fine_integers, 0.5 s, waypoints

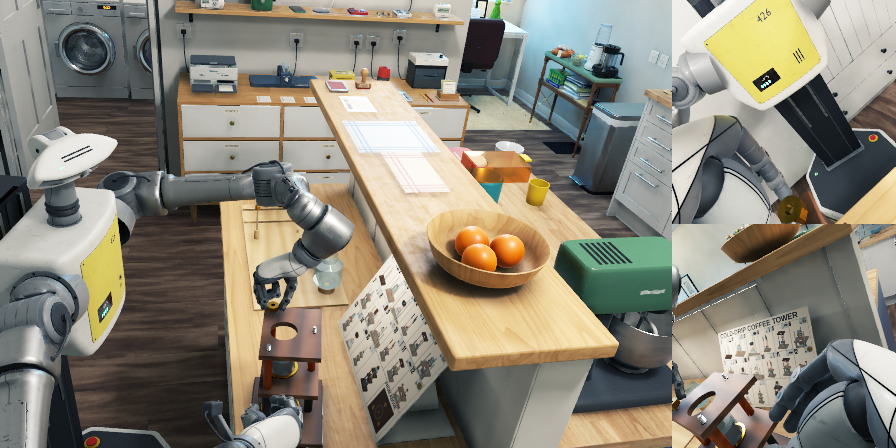R 525 -361 1090, -29 82 -50, 94 33 0, 19, tips 16 33 134, 25 69 135, 6 68 135, -11 69 131. L 507 -61 1079, 0 0 -100, 100 6 0, 12, tips 15 -31 134, 17 -70 136, 7 -48 68, -11 -46 60. Base. Camera 591 -1080 1888, 3 86 -50, 100 1 8
52453,-36089,109002,-12641,-17731,-7312,1916,1568,3305,13409,2479,6861,13548,649,6823,13493,-1129,6934,13137,50660,-6092,107893,-21552,-22803,43,1170,1539,-3134,13423,1668,-7018,13575,718,-4831,6771,-1081,-4638,5983,0,0,0

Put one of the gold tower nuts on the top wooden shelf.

52433,-36038,109021,-12642,-17737,-7312,1927,1605,3277,13416,2455,6848,13575,648,6841,13501,-1132,6945,13140,50625,-6061,108181,-9749,-29847,-51,1859,1428,-2669,13427,1669,-7426,13572,714,-4818,6750,-1077,-4554,6040,0,-1,2
